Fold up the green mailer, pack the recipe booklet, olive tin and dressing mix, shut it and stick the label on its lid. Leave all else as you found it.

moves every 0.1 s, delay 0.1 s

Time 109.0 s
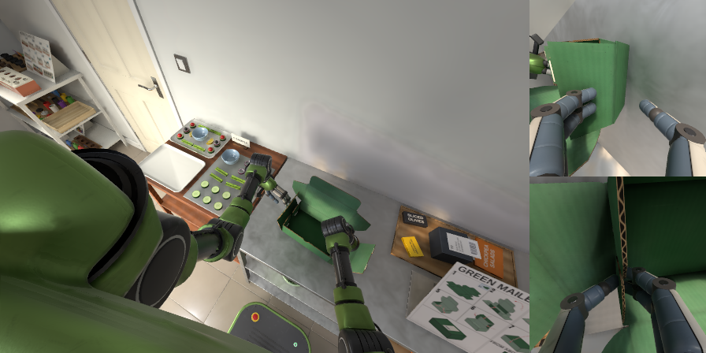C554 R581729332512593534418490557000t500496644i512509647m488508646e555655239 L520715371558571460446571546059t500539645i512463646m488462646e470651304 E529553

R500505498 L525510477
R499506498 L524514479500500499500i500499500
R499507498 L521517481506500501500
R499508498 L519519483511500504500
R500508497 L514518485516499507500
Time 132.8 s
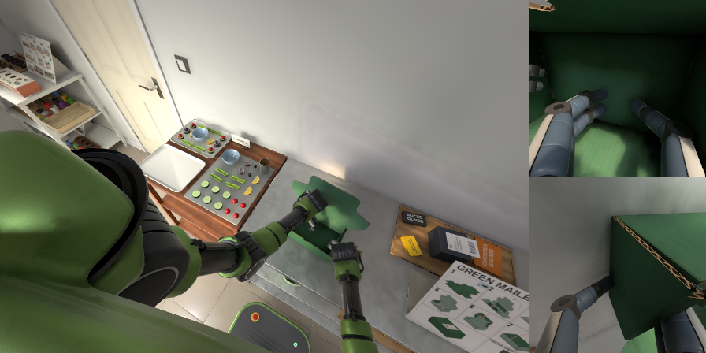C553 R577734329494582557415466541004t500488642i512510643m488509645e555659223 L548733354528595488425529560030t500525646i512478646m488477646e485651295 E529553

R499520498
hold
R498515498 Lt500513502
R498510498 Lt500512502
R499502499
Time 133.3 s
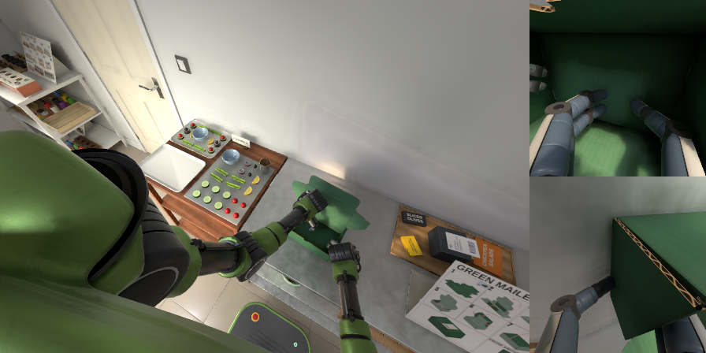C553 R577734329497582557415467542004t500490641i512511643m488510645e555659223 L548733355528595488425529560030t500525645i512478646m488477646e485651295 E529553

R498495499 Lt500512503
R498494499
R498494499
hold
hold
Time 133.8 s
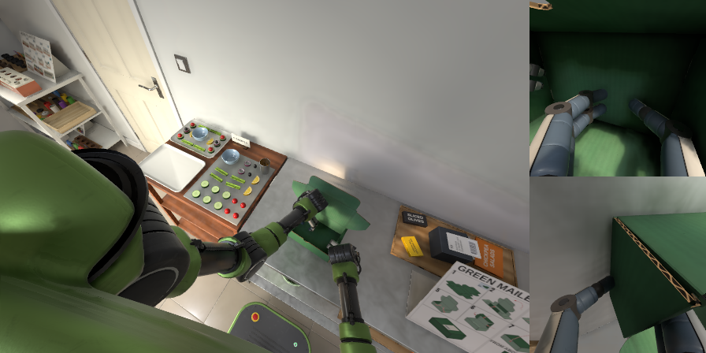C554 R576733328497582558415468541004t500489642i512510643m488509645e554659220 L547733353527595488425529559029t500523645i512478646m488477646e484651293 E529553

hold
Lt500514503
Rt500512494i500493497m500492496 L499504499t500517503i500497500m500498500
R497495499506498500500t500501500i500501500m500501500 L500496499
R496494498t500499500i500502500m500502500 L502486499t500518503m500498500
